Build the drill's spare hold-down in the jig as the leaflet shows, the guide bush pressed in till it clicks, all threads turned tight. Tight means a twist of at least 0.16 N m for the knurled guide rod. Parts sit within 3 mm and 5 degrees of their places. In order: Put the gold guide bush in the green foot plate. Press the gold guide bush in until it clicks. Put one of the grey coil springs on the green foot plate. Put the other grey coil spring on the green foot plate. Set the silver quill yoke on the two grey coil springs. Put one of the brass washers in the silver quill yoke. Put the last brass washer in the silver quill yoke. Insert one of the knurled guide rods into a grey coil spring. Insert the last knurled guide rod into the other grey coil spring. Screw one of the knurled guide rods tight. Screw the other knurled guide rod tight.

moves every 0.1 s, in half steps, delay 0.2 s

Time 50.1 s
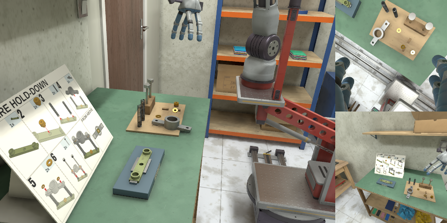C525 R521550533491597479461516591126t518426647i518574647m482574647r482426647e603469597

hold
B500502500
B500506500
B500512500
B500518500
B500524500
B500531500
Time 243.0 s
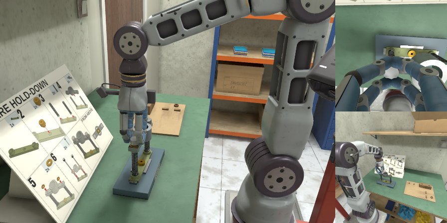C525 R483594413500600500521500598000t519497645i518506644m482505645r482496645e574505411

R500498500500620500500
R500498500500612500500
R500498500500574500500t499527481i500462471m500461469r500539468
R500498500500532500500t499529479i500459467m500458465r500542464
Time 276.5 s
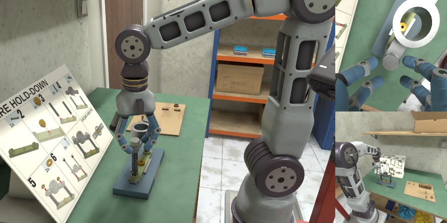C525 R485595409500600500594500533037t518473647i518526647m482522646r482478647e575505411

R500480500t500502500
Rt500501500
hold
hold
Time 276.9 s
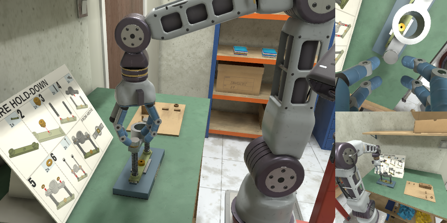C525 R485589409500600500594500533033t518475646i518524646m482524646r482476647e576505411

R500494500t500496500i500504500m500504500r500496500
R500486500500498500500t500493500i500507500m500508500r500492500
R500476500500486500500t500490500i500510500m500511500r500489500
R501468503498468499500t500490500i500511500m500511500r500489500
R504464505495438497500
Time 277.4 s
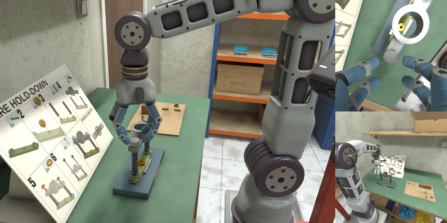C525 R485588409500600500594500534039t518472646i518527647m482527646r482473647e577505411

R510466507493412496500t500496500
R515472510493398496500
R518478512494394494500
R521484512497392491500
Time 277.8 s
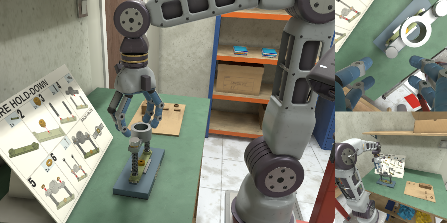C525 R486581409502600498574500567058t518463646i518537647m482537646r482463647e578505411

R521488512498392492500
R523490513499392490500
R523492513499392490500
R521494512501392491500
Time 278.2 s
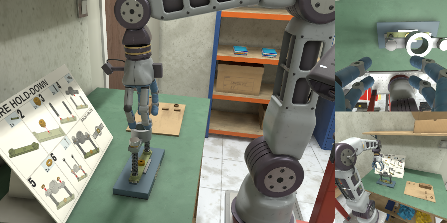C525 R490578412508600500509500600059t518462646i518538647m482537646r482462647e579505411

R522494510503392492500
R522496510504392493500
R522496510506392494500
R524496511508392496500
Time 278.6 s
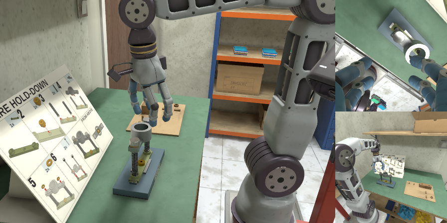C525 R495576414511599508439500579059t518462646i518538647m482537646r482462647e581505411

R524496511507394497500
R525496512508394498500
R525494512507392500500
R527494513508392503500
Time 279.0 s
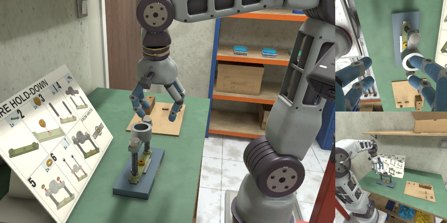C525 R499575417503598519401500516059t518462646i518538647m482537646r482462647e591506412

R528494516508394503500
R529496517507398504500
R528496516505402503500
R526494515504412505500
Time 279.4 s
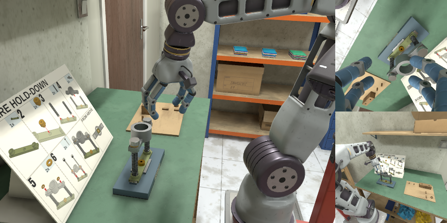C525 R504574420486597521416500445060t518462646i518538647m482537646r482462647e607510413

R524492514502422504500
R519492511502442504500
R512494508501462503500
R507498504502482501500
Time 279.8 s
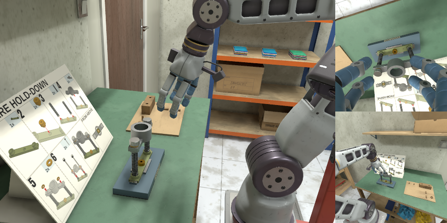C525 R509573423472595510464500407060t518462646i518538647m482537646r482462647e620515406

hold
hold
hold
hold
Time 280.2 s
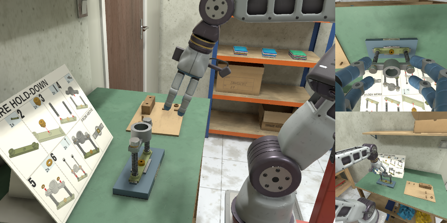C525 R510572423469595506481500402060t518462646i518538647m482537646r482462647e622516402

hold
hold
hold
hold
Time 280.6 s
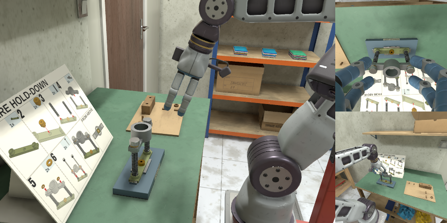C525 R510572423470595506481500402060t518462646i518538647m482537646r482462647e622516402

hold
hold
hold
hold
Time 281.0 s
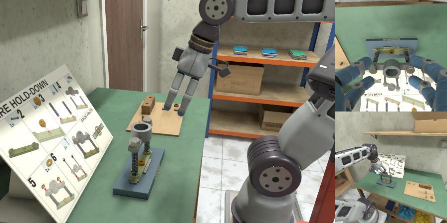C525 R510572423470595506481500402060t518462646i518538647m482537646r482462647e622516402

done
